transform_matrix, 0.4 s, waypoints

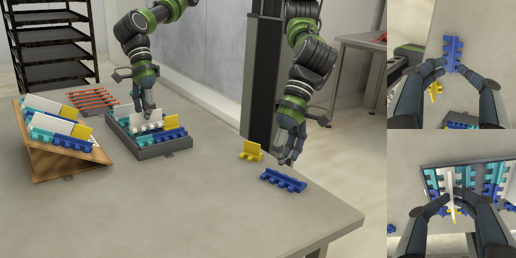R 585 96 105, 0 0 -100, -18 -98 0, 2, tips 0 -9 145, 12 9 146, -12 9 146. L 435 472 77, 0 -1 -100, 99 12 0, 21, tips 0 20 145, 12 -19 146, -12 -19 146. Base. Camera 1066 879 482, -58 -69 -42, -77 64 1
right matrix: 0.985 -0.175 -0.003 0.585 -0.175 -0.985 -0.002 0.096 -0.003 0.002 -1.000 0.105; gripper: 0.002; thumb: 0.000 -0.009 0.145; index: 0.012 0.009 0.146; middle: -0.012 0.009 0.146
left matrix: -0.124 0.992 -0.001 0.435 0.992 0.124 -0.005 0.472 -0.005 -0.001 -1.000 0.077; gripper: 0.021; thumb: 0.000 0.020 0.145; index: 0.012 -0.019 0.146; middle: -0.012 -0.019 0.146
base: 0.000 0.000 0.000

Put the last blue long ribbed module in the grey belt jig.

right matrix: 0.985 -0.175 -0.002 0.585 -0.175 -0.985 0.000 0.096 -0.002 0.001 -1.000 0.103; gripper: 0.000; thumb: 0.000 -0.002 0.142; index: 0.012 0.003 0.144; middle: -0.012 0.003 0.144
left matrix: -0.119 0.993 -0.002 0.435 0.993 0.119 0.002 0.475 0.003 -0.001 -1.000 0.065
